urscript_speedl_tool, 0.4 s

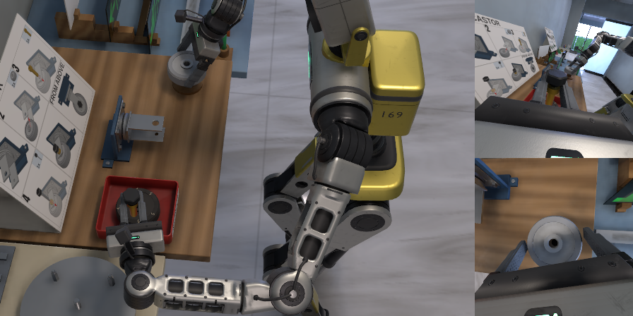R -89 1506 1348, -48 87 -10, -19 0 98, 110. L -181 1392 875, -15 0 99, 99 0 15, 23. Base. Camera 1576, 2 82 58, 100 -3 0

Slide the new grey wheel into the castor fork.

speedl(in_tool([-0.013, -0.001, 0.024, 0.00, 0.00, 0.00]), a=5) # right
rq_move(0) # right
speedl(in_tool([0.000, 0.000, 0.000, 0.00, 0.00, 0.00]), a=5) # left
rq_move(225) # left
set_base([0.000, 0.000, 0.000])
